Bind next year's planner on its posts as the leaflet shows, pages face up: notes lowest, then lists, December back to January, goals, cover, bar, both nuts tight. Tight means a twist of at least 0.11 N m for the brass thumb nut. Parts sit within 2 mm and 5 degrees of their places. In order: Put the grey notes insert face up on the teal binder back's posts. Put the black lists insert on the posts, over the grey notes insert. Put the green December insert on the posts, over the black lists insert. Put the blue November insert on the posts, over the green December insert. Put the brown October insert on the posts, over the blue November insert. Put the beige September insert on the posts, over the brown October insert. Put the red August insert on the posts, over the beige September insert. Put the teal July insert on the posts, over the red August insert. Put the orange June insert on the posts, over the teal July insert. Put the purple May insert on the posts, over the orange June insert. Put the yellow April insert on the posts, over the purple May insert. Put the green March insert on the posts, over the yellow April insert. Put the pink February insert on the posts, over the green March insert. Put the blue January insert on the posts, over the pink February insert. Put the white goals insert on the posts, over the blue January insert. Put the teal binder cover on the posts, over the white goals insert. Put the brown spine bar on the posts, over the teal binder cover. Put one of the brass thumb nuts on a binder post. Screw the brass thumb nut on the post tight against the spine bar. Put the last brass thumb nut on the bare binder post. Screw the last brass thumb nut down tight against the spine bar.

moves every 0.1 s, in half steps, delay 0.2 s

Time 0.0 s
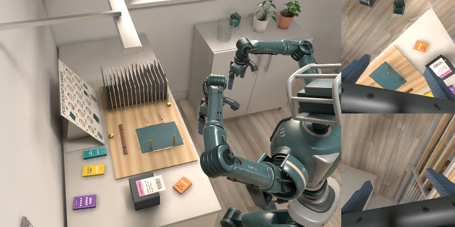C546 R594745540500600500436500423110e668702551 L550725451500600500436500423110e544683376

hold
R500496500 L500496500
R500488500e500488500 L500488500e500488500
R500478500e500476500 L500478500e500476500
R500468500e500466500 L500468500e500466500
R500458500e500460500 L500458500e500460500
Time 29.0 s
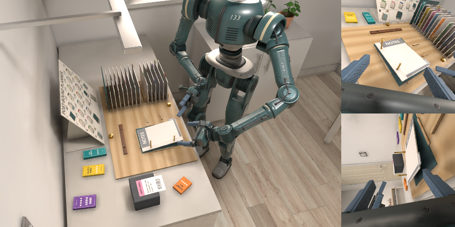C546 R522773519447514416491597521096e518753633 L525765473420546540541492591110e633711479

R483396456495460504460
R484394455495460504460e405448478
R484396457495462504460e403436470
R482400461497462505460
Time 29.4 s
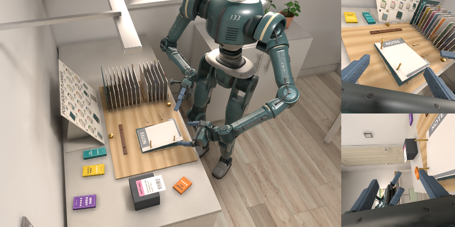C546 R519752510471510405483597515073e501745631 L525765473420546540541492591110e633711479

R480408466497462505460
R477416476498464508460
R471428487499466511500
R467438498502468513500
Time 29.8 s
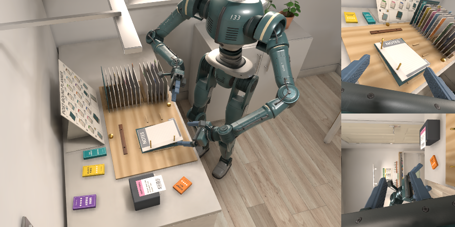C546 R514730502501506400475597506032e482728625 L525765473420546540541492591110e633711479

R462452507504472514500
R456462517502474517500
R453474529503474520500
R447486539505478521500
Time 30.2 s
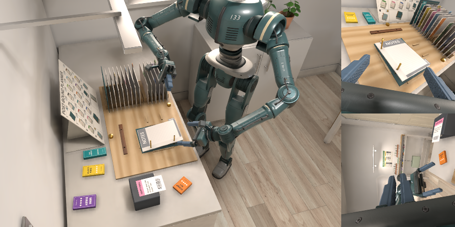C546 R508720503519509402466594502010e470708628 L525765473420546540541492591110e633711479

R445498547506480523500
R440510556506482526500
R435520565507484529500
R431530574506486531500
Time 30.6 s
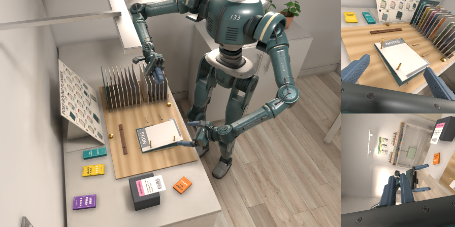C546 R497717511532516407451587498010e467694637 L525765473420546540541492591110e633711479

R429536580508486532500
R428538582508486532500
R427538581508486532500
R426540583508486532500
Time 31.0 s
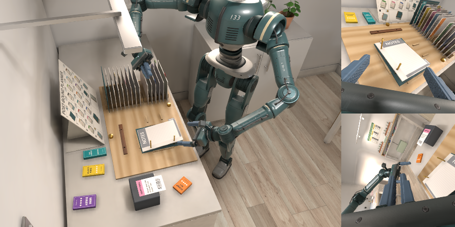C546 R482724527537528411433574496010e469688650 L525765473420546540541492591110e633711479

R426538583508488532500
R426536583507488533500
R427538581507488533500
R426538583508488532500
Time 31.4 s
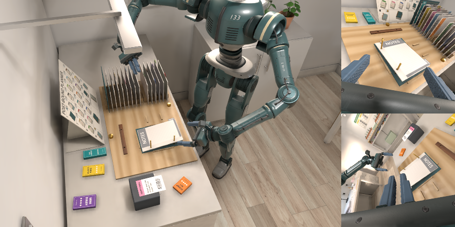C546 R466732545537541417418557492010e472686659 L525765473420546540541492591110e633711479

R426538583508486532500
R424536582508486532500
R424538582508488532500
R424538582508488532500
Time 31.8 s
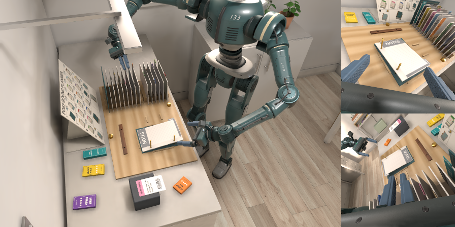C546 R450739562533554422408536486010e474686663 L525765473420546540541492591110e633711479

R426538583508488532500
R424536582508488532500e500496500
R429538577504488530500
R439544567498490524500
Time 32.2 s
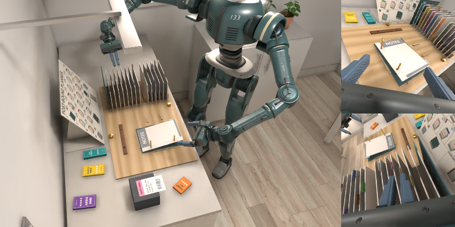C546 R434747579526564428403515479010e474686664 L525765473420546540541492591110e633711479

R457554554492494514500
R476552537486498504500
R490542519485500499500
R498522508
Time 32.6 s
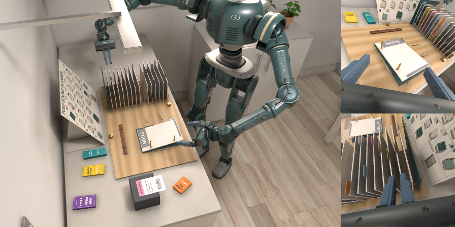C546 R423757593521566428404501473010e473690661 L525765473421546540541492591110e633711479

R499506502497500501500
hold
hold
L495508502
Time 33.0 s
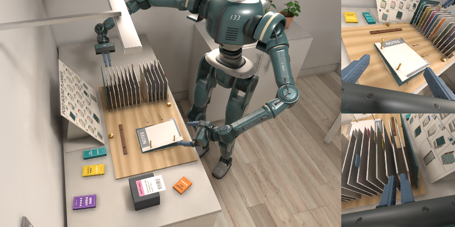C546 R422761594521561424404500473010e473692659 L525765473420546540541492591110e633711479

L489520503
L479536505e474534515
L472548505e464544521
L468560508e453542524
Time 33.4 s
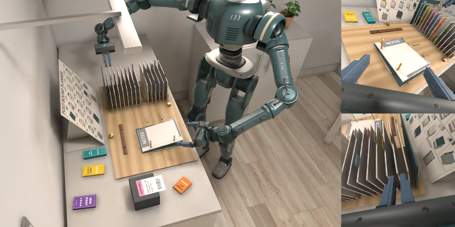C546 R422761594521561424404500473010e473692659 L523768473421546540541492591110e630714480

L467562507
L467560507
L469558506
L478544504
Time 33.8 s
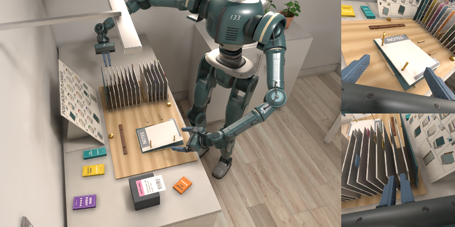C546 R422761594521561424404500473010e473692659 L517780475421546540541492591110e618723486

L489532503
L496524498
L500522500
L498514499
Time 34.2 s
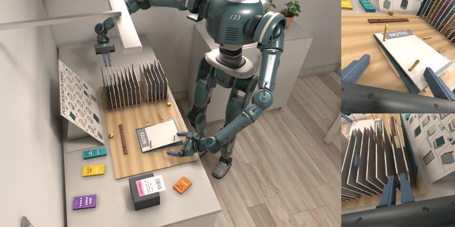C546 R422761594521561424404500473010e473692659 L513789476421546540541492591110e611726490

L500510500
hold
L500504500
hold
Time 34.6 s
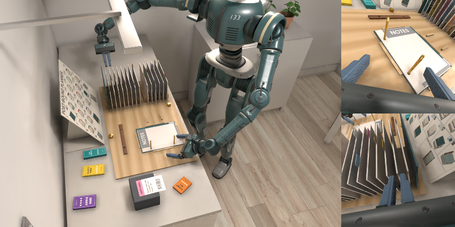C546 R422761594521561424404500473010e473692659 L513792476421546540541492591110e609727491

hold
hold
L505490498
L511478497
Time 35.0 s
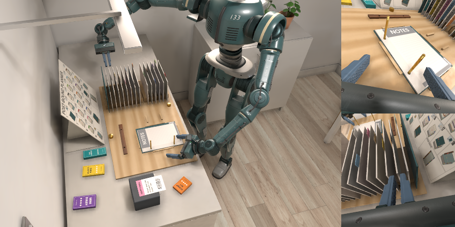C546 R422761594521561424404500473010e473692659 L513792476421546540541492591110e608727491

L521460495
L527442496
L532430495
L532426495
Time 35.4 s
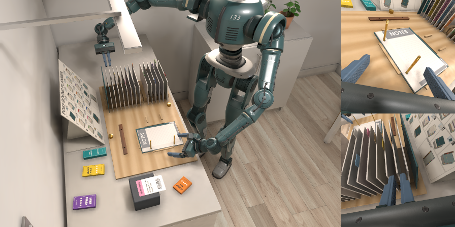C546 R422761594521561424404500473010e473692659 L516786475421546540541492591110e618724487

L532430492
L530436496
L522452496
L513470498
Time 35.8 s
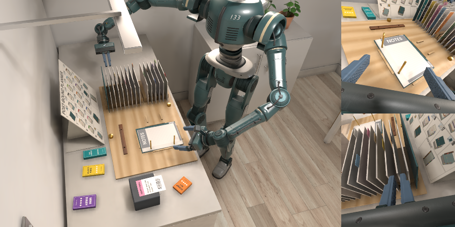C546 R422761594521561424404500473010e473692659 L522771473420546539540492591110e631717482

L505486498
hold
hold
L500500500
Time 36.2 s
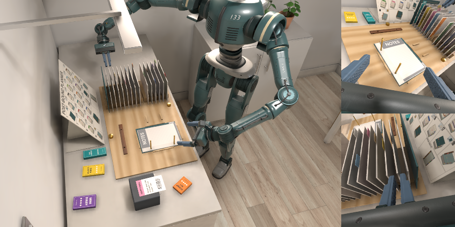C546 R422761594521561424404500473010e473692659 L525765473421546540541492591110e633715481

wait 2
R503504495
R505510487
R507518474
R508524468
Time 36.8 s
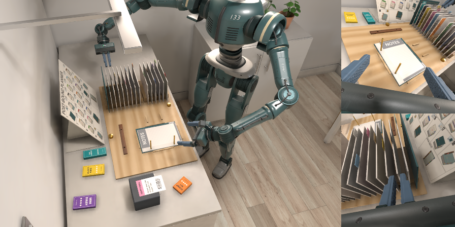C546 R423762593521561424404500473010e473692659 L525765473420546540541492591110e633715481

R509524471
R507518479
hold
R499502497
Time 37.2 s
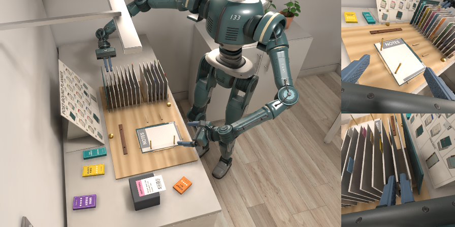C546 R424767587521561424404500473010e472695656 L525765473420546540541492591110e633715481

hold
R500500500500500500490
hold
hold
R500500500
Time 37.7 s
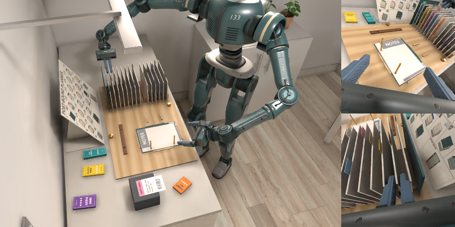C546 R424767587521561424404500473004e472695655 L525765473420546540541492591110e633715481

hold
hold
R501484498496500498500
R501464494494500499500
R502430488488500496500
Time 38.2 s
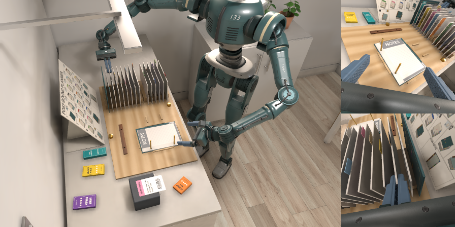C546 R424766587521561424404500473003e472695656 L525765473420546540541492591110e633715481

R503402486484500496500
R504386484481500494500
R505382482479500493500
R505380482479500493500
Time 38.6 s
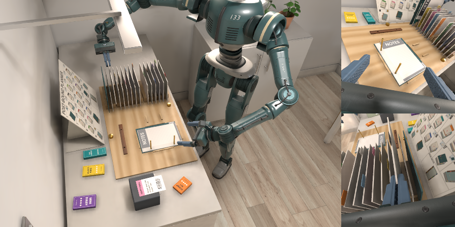C546 R425745584523551417404500473003e474689662 L525765473420546540541492591110e633715481

R505380482480500496500
R508382481481500494500
R509388475480502491500
R515402463481504490500
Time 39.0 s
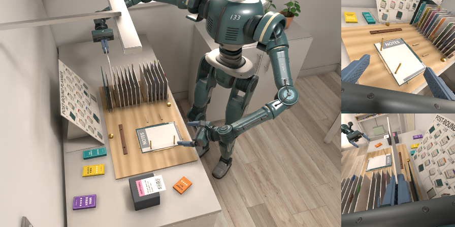C546 R426723580525539411404500473003e476684667 L525765473420546540541492591110e633715481

R523418449483508486500
R533438431485512481500
R540454417487516477500
R547468405487518473500
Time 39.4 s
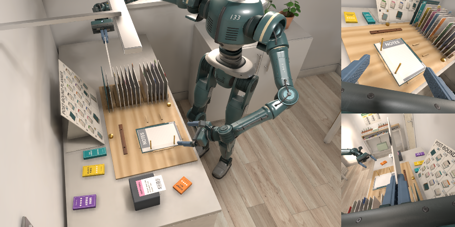C546 R431705570523526406403507478003e477682668 L525765473420546540541492591110e633715481

R549474401488520471500e491498488
R551478398490520472500e485498478
R551478398490520472500
R551480398490520472500
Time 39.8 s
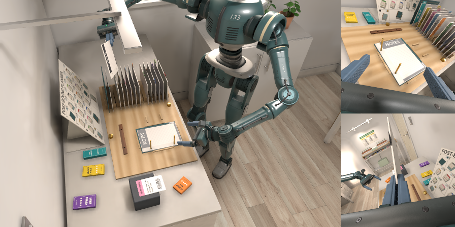C546 R441699550513515402404526491003e475682666 L525765473420546540541492591110e633714481

R551478398488520471500
R550478400488520471500
R551482402490520472500
R549488409490520472500
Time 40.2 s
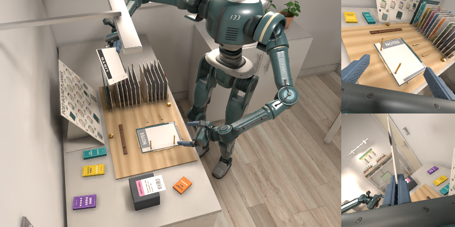C546 R452694528501506400411545502003e471685656 L525765473420546540541492591110e633715481

R550496416490520472500
R552506426492518473500
R553516435491518475500
R553526449491518475500
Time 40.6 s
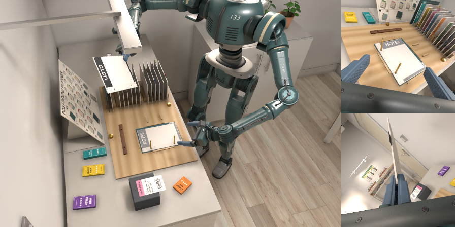C546 R464694509486501401425565512003e467694641 L525765473420546540541492591110e633715481

R553536461491516475500
R553544469490516476500
R553554478490516476500
R553566490490516476500
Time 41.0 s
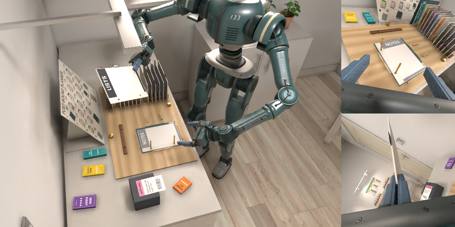C546 R473700502475499403438577516003e471710628 L525765473420546540541492591110e633715481

R555574500492516477500
R556584510492514477500
R558590515494514478500
R557596521494514478500
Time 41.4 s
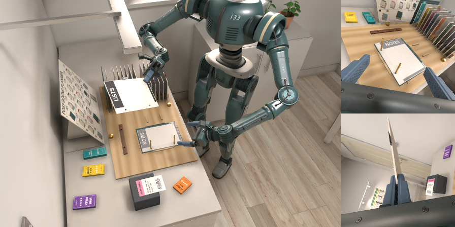C546 R485716501463499407454587517003e482729623 L525765473420546540541492591110e633715481

R557598521494514478500
R557600521494514478500
R558598522494512478500
R557598524491512479500
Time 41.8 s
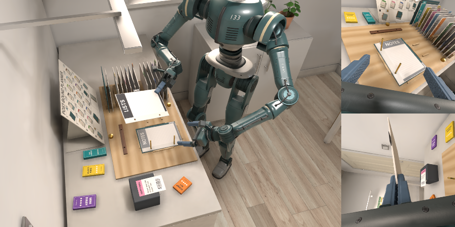C546 R496736505454501411471594517003e500744626 L525765473420546540541492591110e633715481

R556598523493514480500e576536511
R556598523494514478500e570528506
R553596520494512478500e563522502
R541586513495510484500e550516495
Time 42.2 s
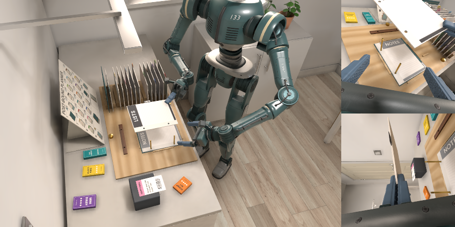C546 R508757510445504416488598513003e516752629 L525765473420546540541492591110e633715481

R528572504497506489500
R512552495498504495500
R504534493
R498514495
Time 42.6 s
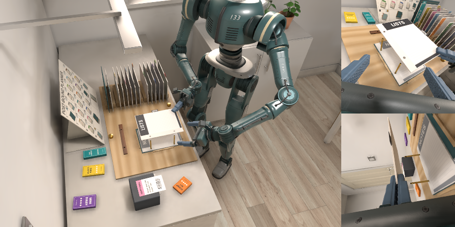C546 R515773512441507419497599511003e524755627 L525765473420546540541492591110e633715481

hold
R500500500
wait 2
R500500500
R503502499
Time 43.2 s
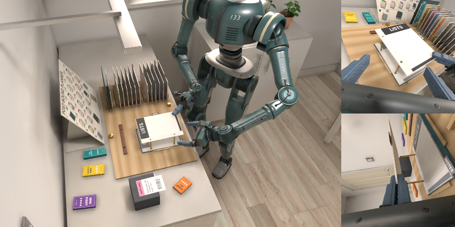C546 R514775511441507420497599511003e525755626 L525765473420546540541492591110e633715481

R503504499497500501500
R500508500
R500510500
R500512500
R500510500
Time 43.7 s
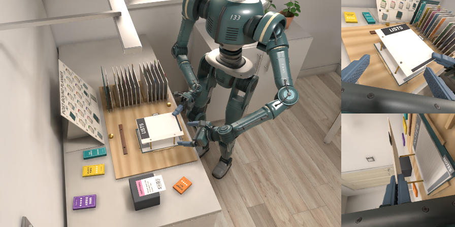C546 R515776511441507420497599510003e525755625 L525765473420546540541492591110e633715481

R500512500502500501500
hold
R500502500
hold
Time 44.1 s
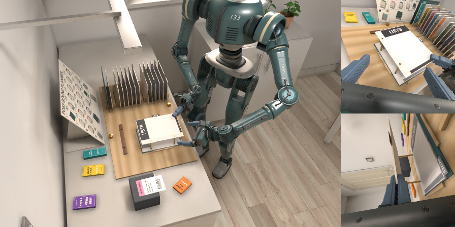C546 R515778511441507420497599511003e525755625 L525765473420546540541492591110e633715481

hold
R500504500504498502500
R501506498508498502500
R501508498510500503500
R502508496510500503500
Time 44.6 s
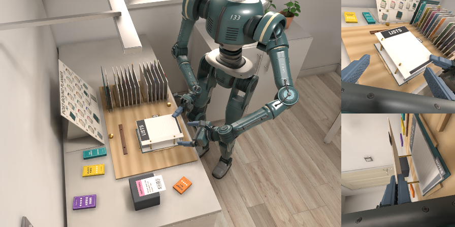C546 R515779511441509420496599514003e525755625 L525765473420546540541492591110e633715481

R501510498512498504500
R501508498510500503540
R501506498506500501540
R499502497502500501540
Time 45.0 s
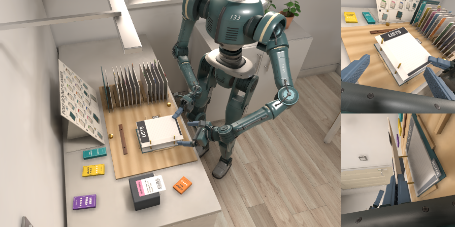C546 R515781511441514421494598521003e526755624 L525765473420546540541492591110e633715481

R500498500500498500540
R500498500500500500540
R501500498500500500540
R500500500500500500540
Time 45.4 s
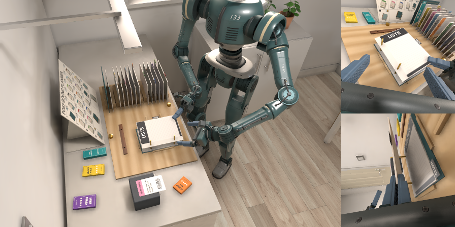C546 R515781510441515421494597523012e526755624 L525765473420546540541492591110e633715481

R500500500500500500540
R500500500500500500540
R500500500500500500540
R500500500500500500540
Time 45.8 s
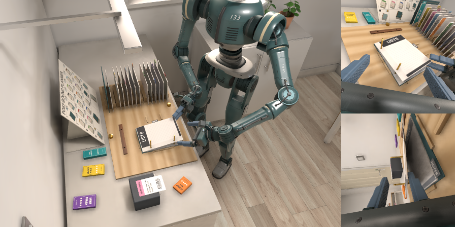C546 R515781510441515421494597523053e526755624 L525765473420546540541492591110e633715481

R500500500500500500534
hold
hold
hold
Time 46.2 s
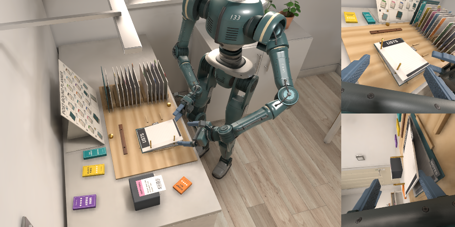C546 R515781510441515421494597523084e526755624 L525765473420546540541492591110e633715481

hold
hold
hold
Re488498496
Re477494492
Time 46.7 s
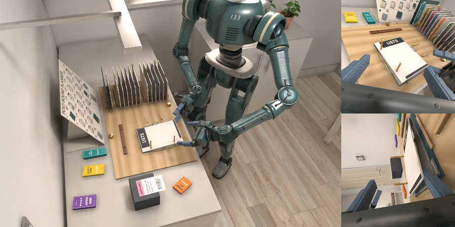C546 R515781510441515421494597523091e526755624 L525765473420546540541492591110e633715481

Re470492488
R503498506e473492495
R514496521499500502500e487498511
R528494540
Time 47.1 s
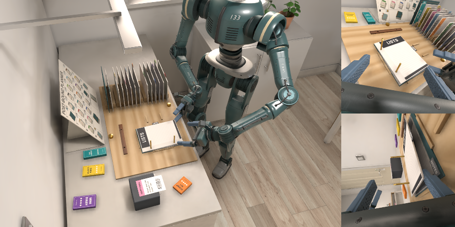C546 R515781511441515421494597523091e521754622 L525765473420546540541492591110e633715481

R541490554
R540484549500498500500
R522476523497494501500e503498531
R503460495495488502500
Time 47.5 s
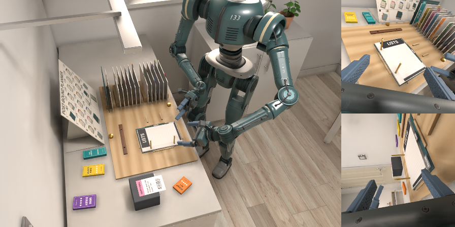C546 R522779520441514420493597522091e522754630 L525765473420546540541492591110e633715481

R494432474494478503500
R492408464491470504460
R494396460490466506460
R494392460489464508460
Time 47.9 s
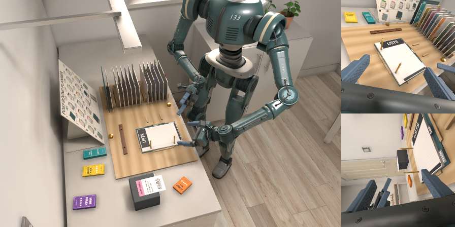C546 R522766516453509412489598516089e516752633 L525765473420546540541492591110e633715481

R494392460487464507460e423464483
R493392462488464505460e421456478
R495392463490464506460e421450473
R495390463490464506460e425442471
